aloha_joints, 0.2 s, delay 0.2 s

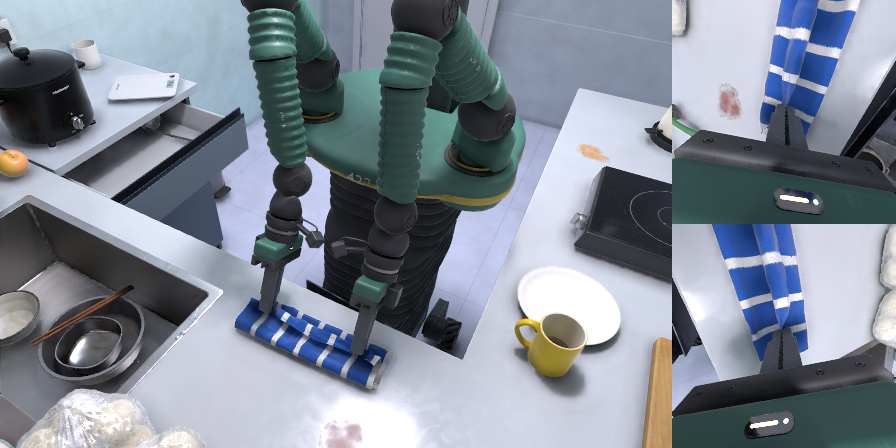R joints -11 37 15 126 -118 20 43, 491 -50 891, 46 2 -89, 88 5 46, 2. L joints -28 35 -20 134 -14 -15 -58, 483 151 891, 47 2 -89, -88 -5 -47, 2. Torso joints 677. Base. Camera 943 363 1669, -63 -36 -68, -50 87 0
[-0.487, 0.610, -0.342, 2.336, -0.243, -0.256, -1.013, 0.02, -0.191, 0.647, 0.266, 2.207, -2.058, 0.350, 0.748, 0.02, 0.677, 0.000, 0.000, 0.000]

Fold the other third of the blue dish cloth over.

[-0.337, 0.620, -0.197, 2.252, -0.292, -0.093, -1.020, 0.34, -0.287, 0.663, 0.136, 2.120, -1.545, 0.209, 0.261, 0.34, 0.677, 0.000, 0.000, 0.000]
